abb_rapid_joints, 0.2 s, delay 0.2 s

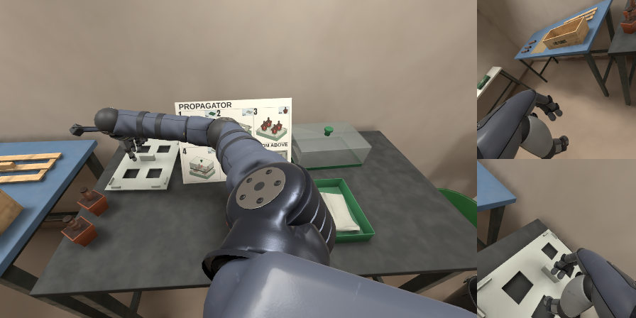R joints 57 55 -52 78 35 -86 75, 614 -504 110, 0 1 -100, 50 -87 -1, 38, tips 15 20 124, 24 73 125, 6 73 125, -10 40 66, -21 39 59. L joints 84 88 -75 135 75 -65 36, 420 300 224, 0 0 -100, -97 26 0, 34, tips 15 -22 124, 24 -72 126, 6 -71 125, -10 -41 66, -21 -39 60. Torso joints 682. Base. Head -72 42. Camera 76 -79 600, 23 -70 -67, -95 -31 0
T_ROB_R: MoveAbsJ [57.1,55.3,-52.2,77.9,35.0,-85.5,75.4], vmax, fine, tool0;
T_ROB_R: g_MoveTo 38.0;
T_ROB_R: Set_thumb [14.7,20.2,124.2];
T_ROB_R: Set_index [23.8,73.1,125.4];
T_ROB_R: Set_middle [6.2,73.3,125.3];
T_ROB_R: Set_ring [-9.8,39.9,66.1];
T_ROB_R: Set_little [-21.3,39.4,59.4];
T_ROB_L: MoveAbsJ [83.6,88.4,-75.2,135.4,75.0,-64.9,36.1], vmax, fine, tool0;
T_ROB_L: g_MoveTo 34.1;
T_ROB_L: Set_thumb [14.7,-22.4,124.3];
T_ROB_L: Set_index [23.8,-71.6,125.6];
T_ROB_L: Set_middle [6.1,-71.5,125.3];
T_ROB_L: Set_ring [-9.7,-40.5,65.8];
T_ROB_L: Set_little [-21.0,-39.3,59.7];
Set_torso [682.4];
Set_base [0.0,0.0,0.0];
Set_head [-72.1,42.4];

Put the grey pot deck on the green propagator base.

T_ROB_R: MoveAbsJ [59.1,49.8,-51.8,60.0,30.7,-81.4,76.3], vmax, fine, tool0;
T_ROB_R: g_MoveTo 37.8;
T_ROB_R: Set_thumb [14.9,20.6,123.9];
T_ROB_R: Set_index [23.8,73.0,125.4];
T_ROB_R: Set_ring [-9.8,39.9,66.2];
T_ROB_R: Set_little [-21.0,38.8,58.8];
T_ROB_L: MoveAbsJ [83.7,88.5,-75.2,135.5,75.0,-64.9,36.1], vmax, fine, tool0;
T_ROB_L: Set_thumb [14.8,-22.2,124.3];
T_ROB_L: Set_index [23.8,-70.7,125.5];
T_ROB_L: Set_middle [6.1,-70.6,125.3];
T_ROB_L: Set_little [-21.2,-39.3,59.5];
Set_base [0.2,0.0,0.0];
